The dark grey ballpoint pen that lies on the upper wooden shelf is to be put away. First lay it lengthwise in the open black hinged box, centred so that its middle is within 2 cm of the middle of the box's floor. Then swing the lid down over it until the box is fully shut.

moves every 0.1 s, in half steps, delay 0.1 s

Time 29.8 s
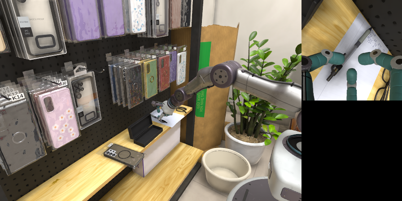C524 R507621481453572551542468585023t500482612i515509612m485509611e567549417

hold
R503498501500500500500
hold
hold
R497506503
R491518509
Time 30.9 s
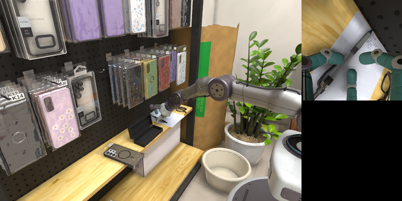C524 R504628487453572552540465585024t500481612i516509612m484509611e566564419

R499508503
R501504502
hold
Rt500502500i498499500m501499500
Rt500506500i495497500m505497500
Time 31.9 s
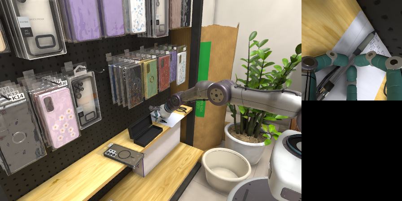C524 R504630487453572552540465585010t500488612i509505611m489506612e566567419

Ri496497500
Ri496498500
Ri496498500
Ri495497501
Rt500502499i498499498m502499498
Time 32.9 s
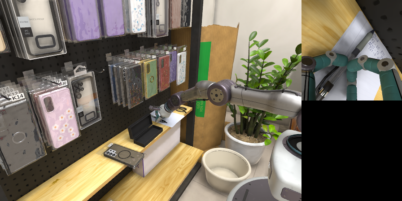C524 R504629487453572552540465585003t500487611i500500607m490506611e566567419

Rt500506496i497498498m508495494
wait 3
R503500501
R503496501
R500494500
R502492499t500505497i499500500m507496495
R502488499i501501501m506496496
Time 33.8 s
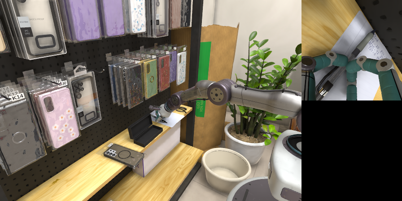C524 R504629487453572552540465585004t500487611i499499607m490506611e566566419

R504486498
R505486496i500500501
R505486496t500504498i501500501m505497497
R505486496t500503499i501501502m504497498
Rt500504498i501500501m505497497
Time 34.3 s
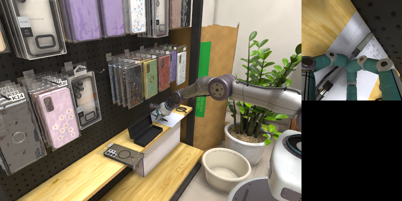C524 R505625486453572552540465585003t500487611i500500608m490506611e566560419

Rt500503498i501501501m504497497
hold
hold
R502488484497504503500
R504478465492506506500
R508470448488510508500
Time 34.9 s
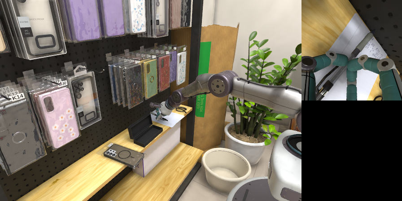C524 R505623483453572551543468585003t500487611i501500609m490506611e566554418

R509470437484512509500
R510478425482514513500i499500499m505497496
R511488416480516513500t500504497i499499499m506497496
R514496413479516512500t500505497i498499499m507496496
R514498413478514510500t500506496i498499498m507496495
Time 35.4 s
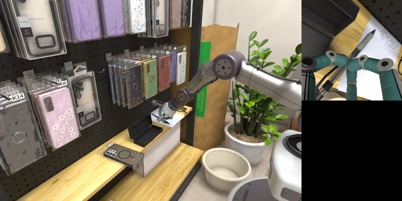C524 R507619465451574546555485582003t500487611i500500608m490506611e566539412

R512498418480514509500i497498498m508495494
R509498426480514509500
R499500439482512508500
R490500454485510507500t500505497i501500501m506497496
R490500474
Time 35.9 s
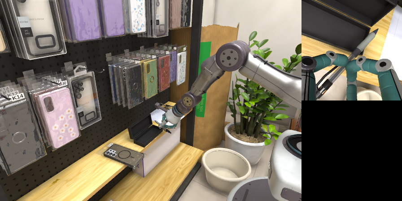C524 R509619446450577539565504576005t500487611i498499607m490506611e565529404

hold
R499498498498500501500
Rt500503498i502501502m504498497
hold
Ri502501501
hold
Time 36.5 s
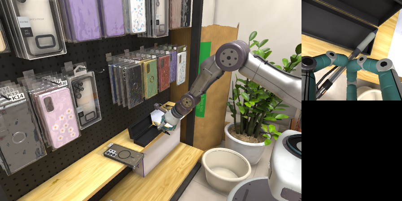C524 R508619444450578538566506575003t500487611i499500608m490506612e564529403

R497498499495506502500
R491500500485516507500
R483502501477528508500
R478502501473534508500
R478502501471538509500
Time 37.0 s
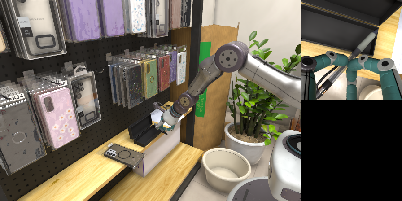C524 R505619444452580535575518563004t500487611i501500609m490506611e563531402

R479500503471538509500
R478500505472538506500
R479500507473538503500
R480498509474536501500
R481498511478534501500
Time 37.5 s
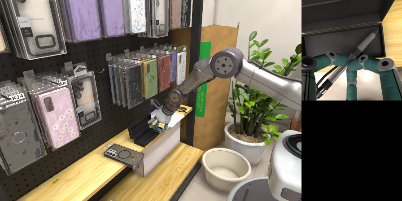C524 R500620445458586530589533531004t500487611i501500609m490506611e561535403

R479504507481530502500
R476512504486524504500
R474516501489520505500
R476518500491514504500
R484516498495510502500
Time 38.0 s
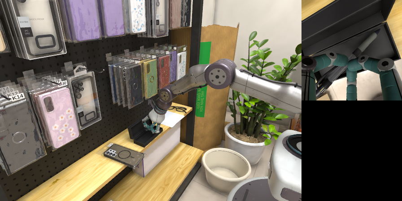C524 R493623446463590525593538500004t500487611i501500609m490506611e556547404

R493508499
hold
hold
Rt500502498m503498498
Rt500501499m501499499
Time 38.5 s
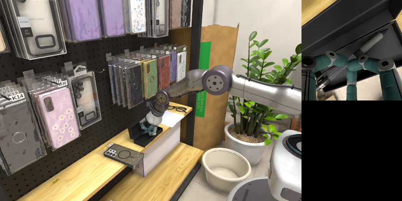C524 R491625446464590524592538496004t500487611i501500609m490506611e556549404

Rt500499500i501501500m499501500
Rt500497500i503502500m497502500
Rt500494500i505503500m495503500
Rt500497500i511506502m497502500
Ri510506502
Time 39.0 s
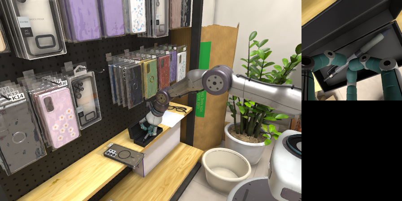C524 R491624446464590524592538496012t500483611i504502608m486508611e556549404

Ri508505502
hold
hold
hold
R502496499
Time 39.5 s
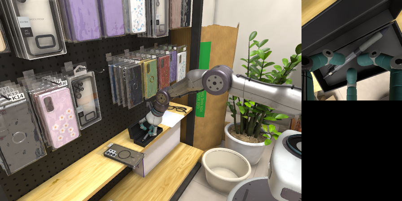C524 R491624446464590524592538496020t500483611i514508611m486508611e556549404

R502494499t500499500i501501501m499501500
R500492500i501501500
R503488501500498500500t500498500i502501500m498501500
R509482496504492498500t500499500
R515478489507482497500
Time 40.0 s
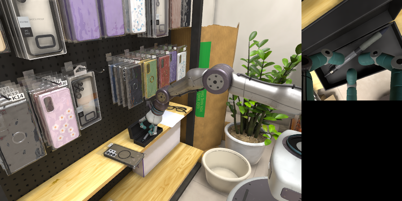C524 R492622446463590524593538499023t500481611i516509611m484509611e556546404

R519482478515466493500
R518488468523450492500t500499500i501501500
R516492458530438493500
R514492452534432493500
R516490451538430492500
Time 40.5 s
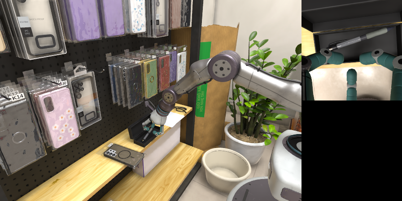C524 R496619438458587526586529542025t500481611i517510611m484509611e558536400

R516490451538430492500m499500500
R515492454535436491500
R513494461532446492500
R507496477520468495500
R503498492
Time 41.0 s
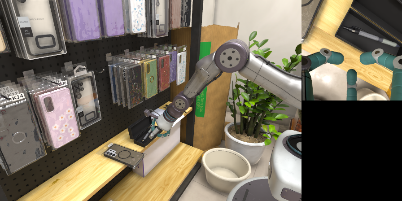C524 R499617427449582528550502586026t500480611i517510611m483510612e560527394

hold
R500498500500500500500
hold
Rt500499500
Rt500489507i510506507m491505507
Rt500461512i534520512m466520511
Rt500436500i558534499m442534498
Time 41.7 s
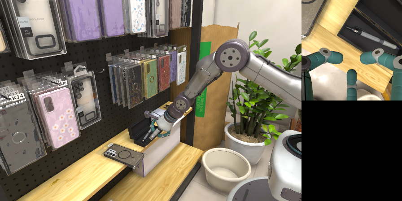C524 R499617426449582527548501588031t500477613i519511613m481511613e560527394

Rt500436483i559534480m441534480
Rt500458478
Rt500481484i517510482m483510482
Rt500493492
Rt500497496
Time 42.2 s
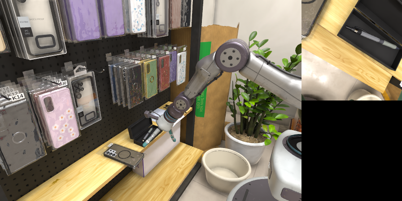C524 R499617426449582527548501588119t500401603i585549603m416548604e560527394

Rt500502502i497498503m501499501
R492498506499500498500t500511509i491495509m507496507
R481498511498500496500t500510508i492496507
R472500515498500495500t500505502i496498502
R469500518498500495500t500497495
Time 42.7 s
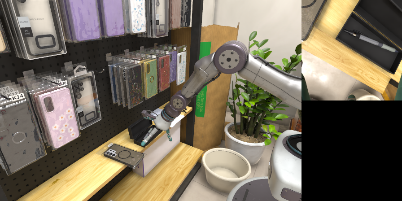C524 R495617428451583526548501588119t500413614i576544613m424544613e559529395

R469500518498500496500t500499497i498499500m498501497
R471498518498500496500t500506504i494496504m488507486
R472500515498500496500t500508506i496498503
R473500514
R477502512t500502501i497498502
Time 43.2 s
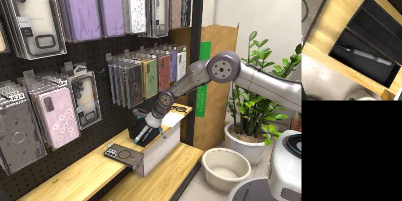C524 R488618432454585525548501588119t500417615i572542614m417548606e556536396

R482504513t500507503i489494506m501499501
R485508511t500501500i498499501m500500499
R486510508m506497505
R488510508t500498499m504498503
R490510507t500505504i497498503
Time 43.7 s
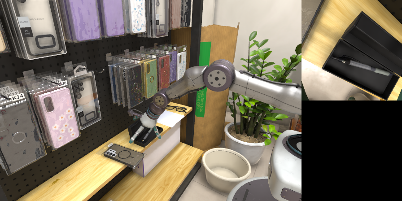C524 R483620435454585525548501588119t500420616i569540616m423545612e553544398

Rt500510507i491495507
R501500502t500510506i490494506m498501497
R505498502i497498501m489506488
Rt500505501i489494504m497502497
R505498502500502500500t500513503i477487506m508496506
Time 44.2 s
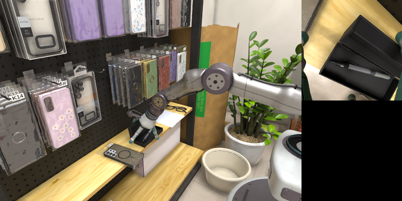C524 R482621436454585525548500588119t500431623i561535622m421546610e553545398

R505500502t500523504i464479505m521488515
R507500501t500520503i469482501m519489512
R506502499t500516501i474485499m520489509
R506502499t500512500i482490496m522487504
Rt500478496i534520494m501500497
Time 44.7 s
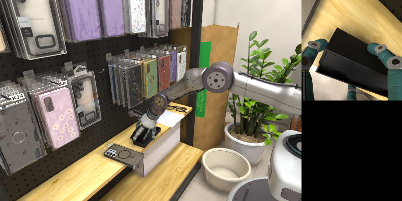C524 R483621436454585525549500587080t500456627i527515627m443533626e553544398

R504498500t500473495i541524493m495503495
R504498500t500479496i532518495m491505496
Ri509505497m496502499
hold
hold
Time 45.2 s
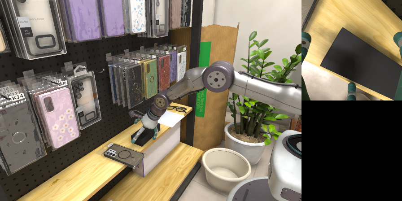C524 R484621436454585525549500587119t500433623i558534623m443533623e554544398

hold
R509494496t500497499i503502499m497502499
R516490493t500496499i504502499m496503499
R524488489501500502500t500491496i508504496m492505496
R530488484502500504500
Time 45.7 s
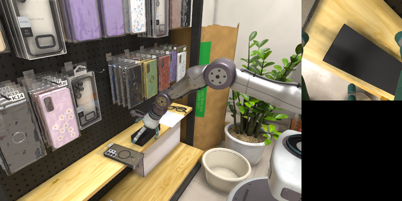C524 R486620435454585525549500587119t500430622i561535622m439535622e554541398

R544484476502500505500
R559480469503500507500
R574478460504500509500
R585480455505500511500
R580482458505500511500
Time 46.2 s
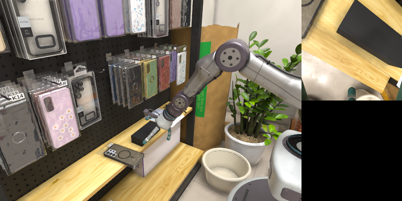C524 R500616427448581528549501587119t500423618i566538619m434538619e560527394

R566486466503500507500
R539492480502500504500
hold
hold
hold
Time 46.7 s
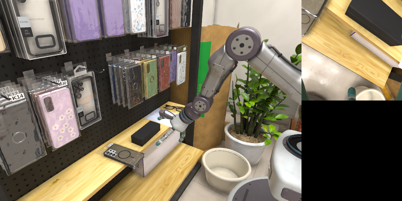C524 R511613421444577531549501587119t500423619i566538619m434538619e566518391

hold
hold
hold
R501500502
hold
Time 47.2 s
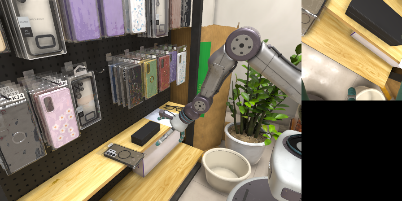C524 R511613421444577531549501587119t500423619i566538619m434538619e566518392

hold
hold
hold
hold
hold
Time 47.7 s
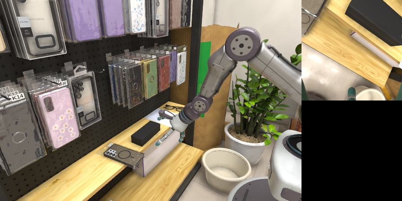C524 R511613421444577531549501587119t500423619i566538619m434538619e566518392

done
